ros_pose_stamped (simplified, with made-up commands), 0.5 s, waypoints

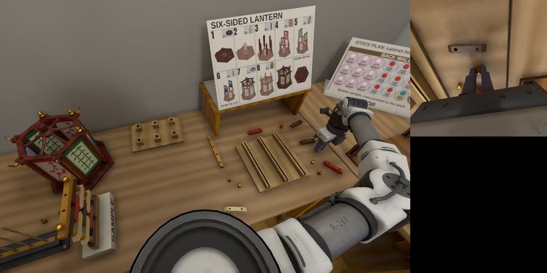R 696 -475 26, 0 0 -100, 39 -92 0, 12. Base. Head 0 52. Camera 245 0 680, 62 0 -79, 0 -100 0
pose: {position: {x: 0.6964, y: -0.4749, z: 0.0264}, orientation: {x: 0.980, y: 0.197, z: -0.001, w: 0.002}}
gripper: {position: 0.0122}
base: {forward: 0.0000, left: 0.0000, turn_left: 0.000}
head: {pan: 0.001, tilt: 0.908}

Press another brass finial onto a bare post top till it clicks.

pose: {position: {x: 0.6885, y: -0.4235, z: 0.0800}, orientation: {x: 0.980, y: 0.197, z: 0.000, w: -0.002}}
gripper: {position: 0.0002}
base: {forward: 0.0000, left: 0.0001, turn_left: 0.000}
head: {pan: 0.000, tilt: 0.906}
